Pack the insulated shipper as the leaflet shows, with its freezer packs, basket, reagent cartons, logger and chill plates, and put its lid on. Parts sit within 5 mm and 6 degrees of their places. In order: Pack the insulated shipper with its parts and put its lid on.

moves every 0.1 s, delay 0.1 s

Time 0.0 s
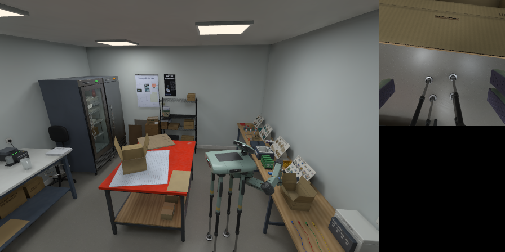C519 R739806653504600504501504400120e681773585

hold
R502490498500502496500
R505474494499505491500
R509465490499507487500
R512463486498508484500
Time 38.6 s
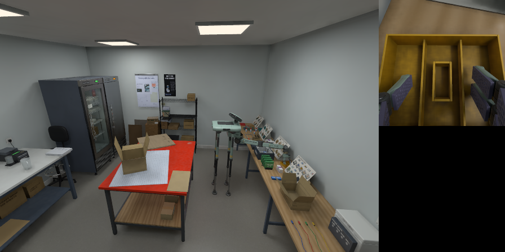C519 R875858831506586450401500488083e783799882

hold
hold
hold
hold
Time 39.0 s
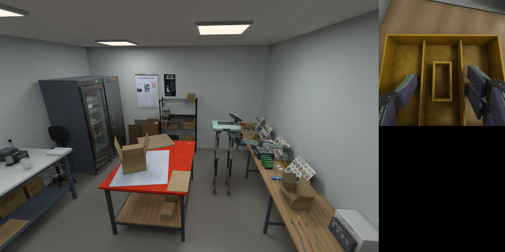C519 R875858831506586449401500488061e783799882

hold
hold
hold
R500498500
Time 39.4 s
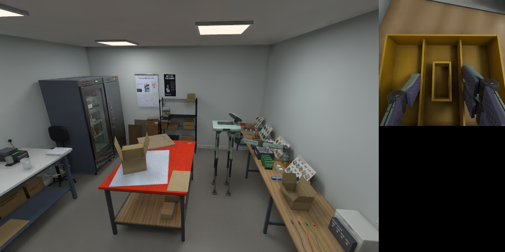C519 R875858831506586449401500488057e783799882

R500485500500498500500
R500468501500495500500
R498454502500492500500
R496448504500488500500
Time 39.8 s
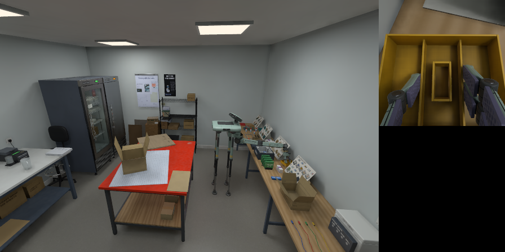C519 R875846831510586450402500481057e780792879

R494446507500486500500
R491448511500485501500
R486450516500484501500
R480455522501483500500
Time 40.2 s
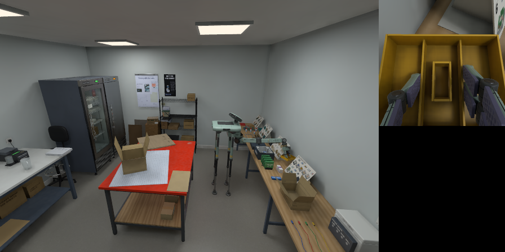C519 R871823836521586453409500459057e768778872

R474465529501483500500e459481477
R469475535501482501500e459497473
R466487538501482501500e459507473
R464495539501482501500e459505477
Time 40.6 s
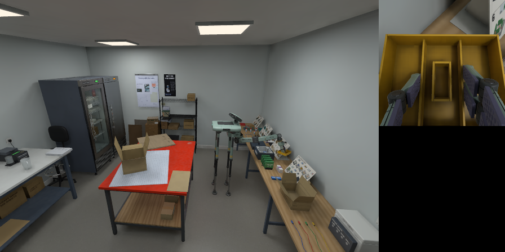C519 R858811851533586460423500436057e749774861

R464500539501482501500
R463502541501481501500
R463504541501481501500
R464504541501482501500
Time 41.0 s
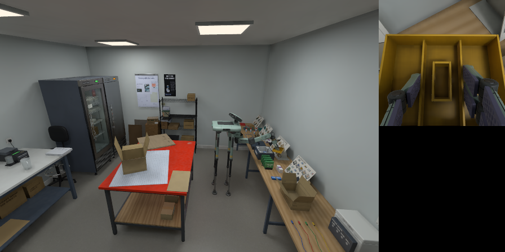C519 R842812868542586471443500418057e732774854

R463504542501483501500
R463503542501483501500
R463503542501483501500
R464504540501484501500
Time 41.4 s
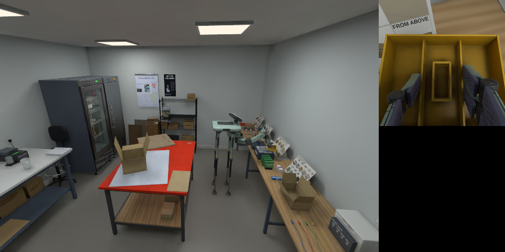C519 R826813885548586482466499406057e720776851

R464508541501484500500
R465513539501486500500
R475518529501489501500
R485521518501492501500
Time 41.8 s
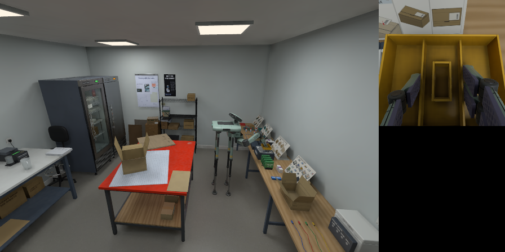C519 R811818901551586492485499401057e712781849

R494514508501495501500
R498505502
hold
hold
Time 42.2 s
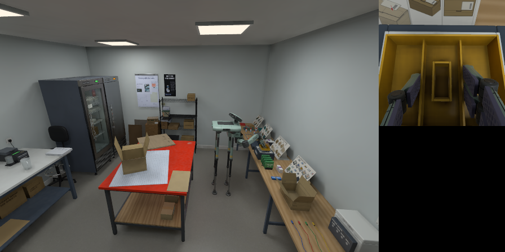C519 R810822903550586495490500401057e711784848

R500507500
R500515500500501499500
R500515500
R499511500
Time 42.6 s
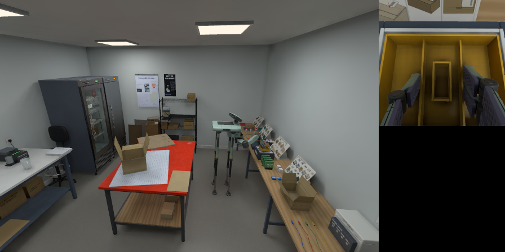C519 R810826903551586494489500401057e711786847

R499511500
R500513500
R500519500
R500524500
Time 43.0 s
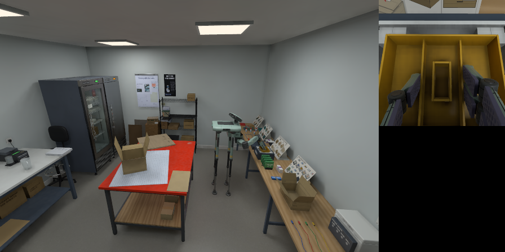C519 R810833903551586494489500401057e711789847

R500525500
R500523500
R499517501
R499510500
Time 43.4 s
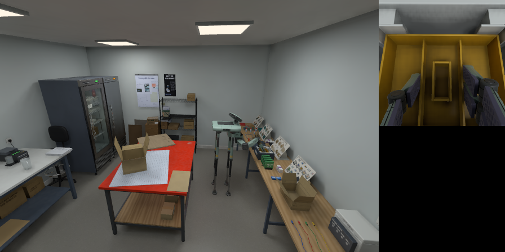C519 R810842903551586494489500401057e711793846

R500504500
hold
hold
R500501500500500500513
hold
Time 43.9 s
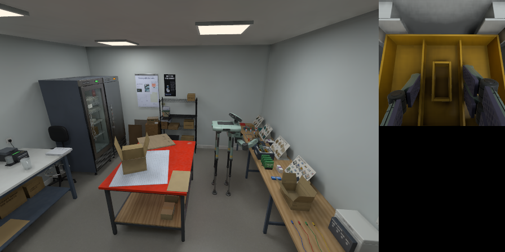C519 R810843903551586495489500401057e711794846

hold
hold
hold
hold
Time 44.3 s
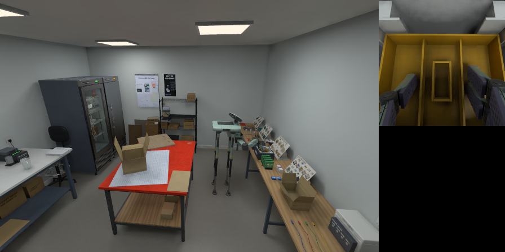C519 R810844903551586495489500401070e711794846

R500492500
R500480500
R502467502500500499500
R505457507500499498500
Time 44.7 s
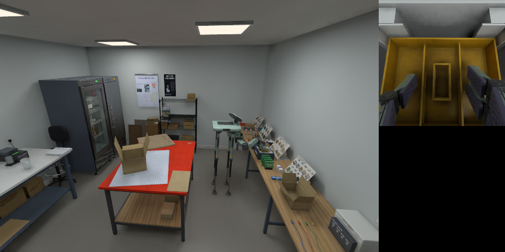C519 R810838903551586495489501401070e711790846

R510457517500499498500
R517463528499499497500
R523473538499499497500
R525485542500500497500
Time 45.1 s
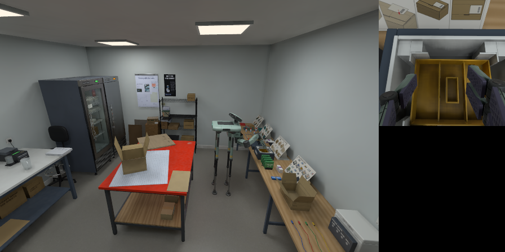C519 R815821912555584495490500400070e723779850

R527494544500500497500
R527501545500499497500e552489520
R527504546500499497500e557505520
R528505546500499496500e556509523
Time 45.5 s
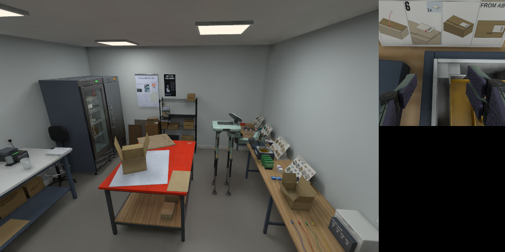C519 R827818931557582495491500400070e747775859

R527506545500499497500
R527505545500499497500
R526505544500499497500
R527505545500499497500e542509534
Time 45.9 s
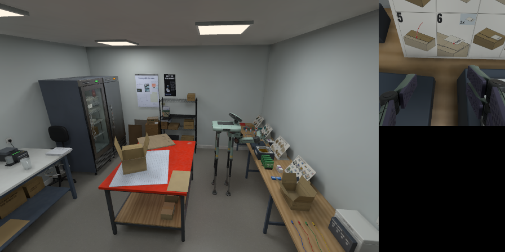C519 R839821951561579495492500400070e767774873

R527505545500499498500e542518535
R527506545500499498500e537514537
R527506545500499498500
R527505544500499498500
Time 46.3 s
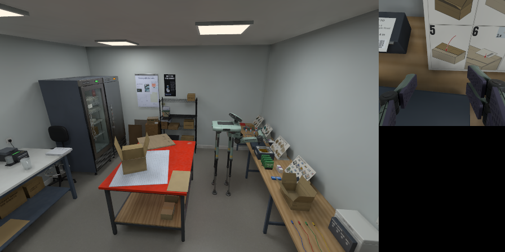C519 R850823971563578496493500400070e784779890

R527505544
R527506545500498499500
R527506545
R527506544
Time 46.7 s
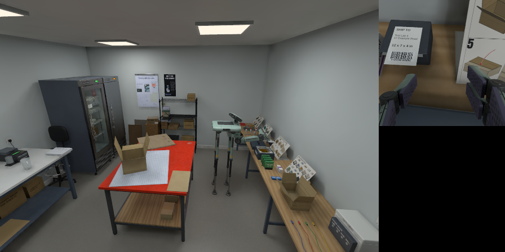C519 R862825991563577496495500400070e793781910

R527506544501499499500
R527506543
R527505544500499499500
R528506545
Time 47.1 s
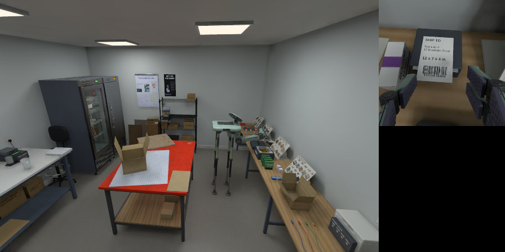C519 R873828999564577497495500400070e798785932

R528506544500499500500
R528505544
R524505538501499499500
R518503529
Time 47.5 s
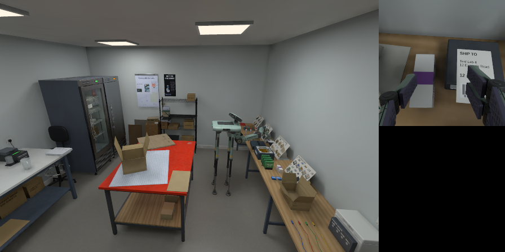C519 R885830999563578497496500400070e796790959

R512503518500499499500
hold
R503501500
hold
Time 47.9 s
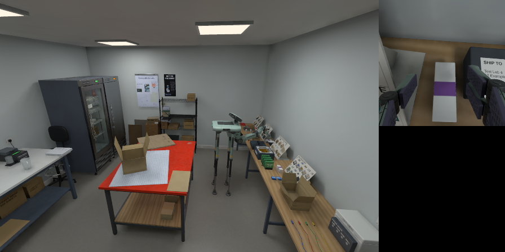C519 R888831999563578498497500400070e794792967

hold
R500516498500501500500
R500531496500502500500
R501538496500502500500
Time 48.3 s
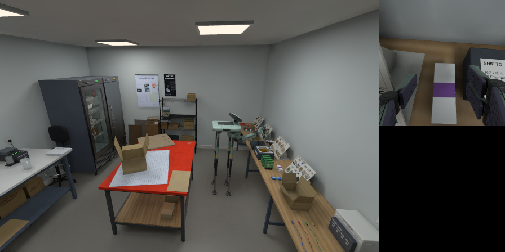C519 R889835999563577497496500400070e795794966

R500534497
R500526498
R500519499
R500511499
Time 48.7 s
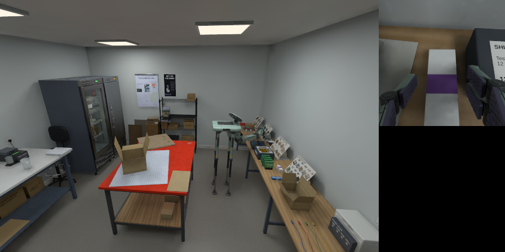C519 R889848999564577497495500400070e796800964

hold
hold
R501502499501500500463
hold
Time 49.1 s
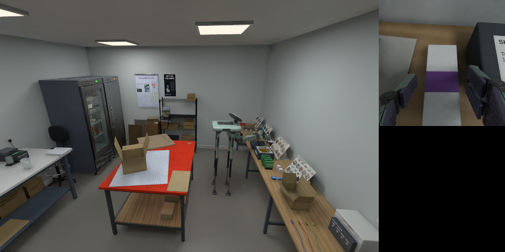C519 R889849999564577496495499400069e796800964

hold
hold
R499499501
hold
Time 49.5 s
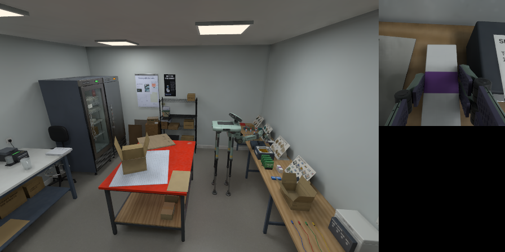C519 R889850999564577497495500400044e796800964

hold
hold
R500497500
R500486500
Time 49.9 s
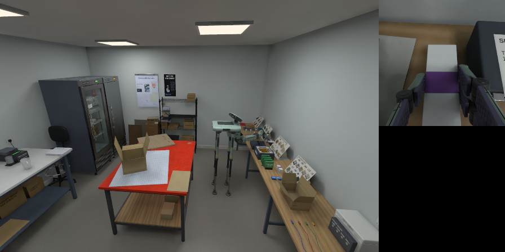C519 R889850999564577497495500400044e796800964

R500472499
R498460496500501500500
R495453491
R491454482
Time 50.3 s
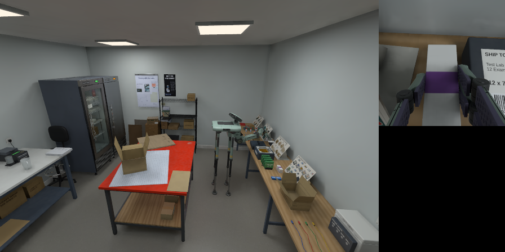C519 R888834999564577497494500400043e796792962

R486458473
R482467464
R479475459500501501500
R478484456
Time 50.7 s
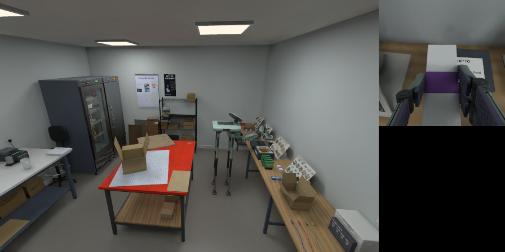C519 R880819999564577497494501400043e797782942

R476489455499501501500
R476492454
R476493453499502501500
R476494453
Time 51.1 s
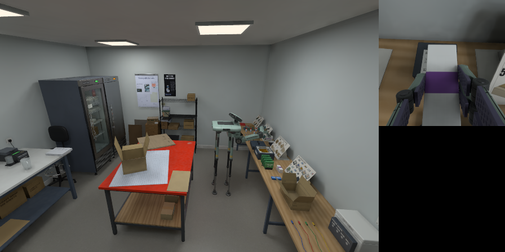C519 R870815999564577495493500400043e794777920

R476495453
R476494454500501501500
R476494454
R476494454
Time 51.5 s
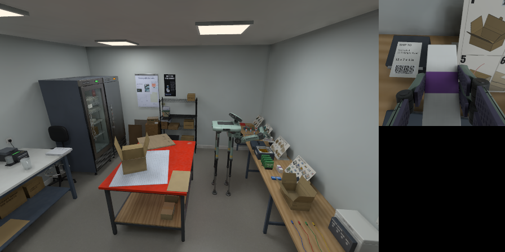C519 R860812979564577495492500400043e787774899

R477495455
R482496464500501501500
R486497473
R492498486
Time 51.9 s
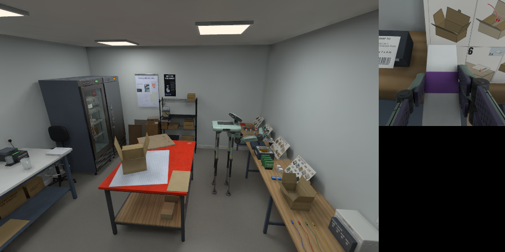C519 R852810963563577494491500400043e777774884

R498499496
hold
hold
hold
